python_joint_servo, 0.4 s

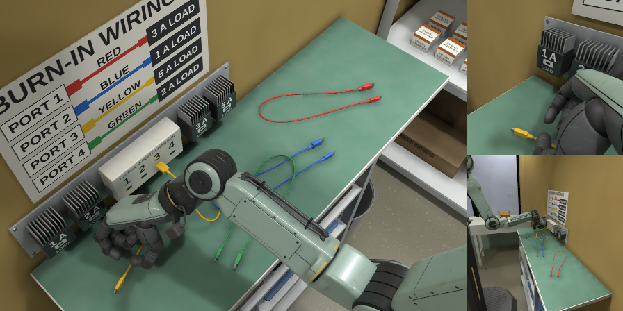R joints 49 11 92 33 -71 -7, 554 -308 29, 27 39 -88, 83 -56 0, 6, tips 22 38 129, 24 74 131, 8 52 89, -13 48 80. Torso joints 710. Base. Camera 443 101 928, -12 -55 -82, -98 21 0
arm.servo_j([0.849, 0.195, 1.600, 0.576, -1.243, -0.120])
arm.gripper.move(0.006)
arm.move_thumb(0.022, 0.038, 0.129)
arm.move_index(0.024, 0.074, 0.131)
arm.move_middle(0.008, 0.052, 0.089)
arm.move_ring(-0.013, 0.048, 0.080)
torso.move(0.710)
base.move(0.000, 0.000, 0.000)

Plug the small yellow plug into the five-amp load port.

arm.servo_j([0.798, 0.181, 1.599, 0.551, -1.202, -0.081])
arm.move_middle(0.008, 0.052, 0.090)
arm.move_ring(-0.013, 0.048, 0.081)
